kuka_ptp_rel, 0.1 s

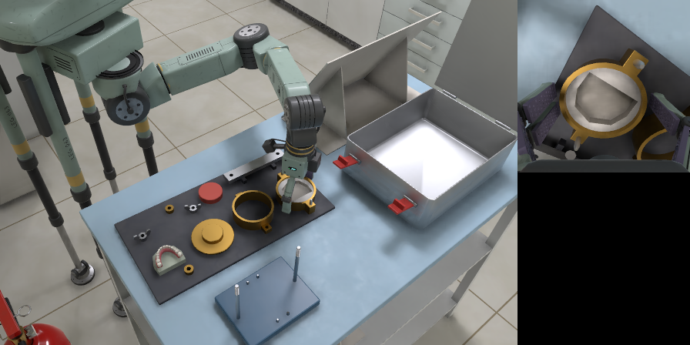R joints -57 102 79 102 76 98 125, 714 40 22, 0 0 -100, 15 -99 0, 112. Torso joints 573. Base. Camera 1025 -643 862, -36 59 -72, 85 53 1

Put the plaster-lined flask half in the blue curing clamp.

GRIP(80.9)
